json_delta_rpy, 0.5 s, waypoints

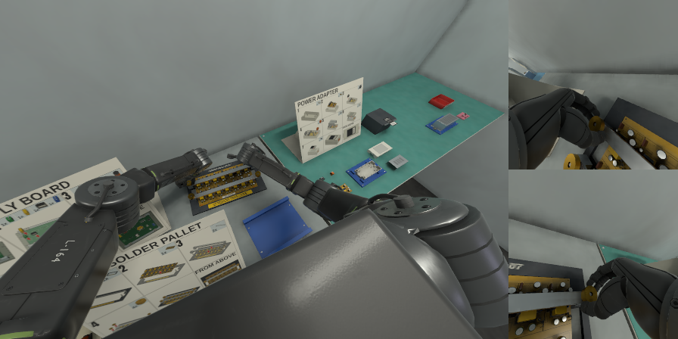R 570 -217 846, 0 0 -100, 77 -64 0, 23, tips 12 20 105, 20 56 105, 5 56 105, -8 35 47, -19 35 42. L 579 87 847, 0 0 -100, -39 -92 0, 24, tips 12 -21 105, 20 -58 105, 6 -57 105, -8 -34 56, -18 -33 50. Base. Camera 120 -29 1498, 52 -23 -83, -40 -92 0

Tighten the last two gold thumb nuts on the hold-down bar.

{"right": {"position": {"x": -2.0, "y": -0.8, "z": -0.6}, "rotation": {"roll": 0.2, "pitch": 0.0, "yaw": 56.9}, "grip": 0.42, "thumb": {"thumb_x": 1.0, "thumb_y": -4.5, "thumb_z": -1.0}, "index": {"index_x": 0.0, "index_y": 5.5, "index_z": 0.0}, "middle": {"middle_x": 0.0, "middle_y": 6.4, "middle_z": 0.0}, "ring": {"ring_x": 0.0, "ring_y": -1.0, "ring_z": 6.2}, "little": {"little_x": 0.9, "little_y": -3.0, "little_z": 4.2}}, "left": {"position": {"x": 0.8, "y": -0.1, "z": -0.2}, "rotation": {"roll": 0.0, "pitch": 0.1, "yaw": -11.5}, "grip": 0.06, "thumb": {"thumb_x": 1.4, "thumb_y": -13.6, "thumb_z": -3.8}, "index": {"index_x": -1.3, "index_y": 4.9, "index_z": -1.8}, "middle": {"middle_x": -0.2, "middle_y": 5.0, "middle_z": -2.3}, "ring": {"ring_x": 0.0, "ring_y": 0.0, "ring_z": -4.2}, "little": {"little_x": 0.9, "little_y": 0.0, "little_z": -3.0}}}
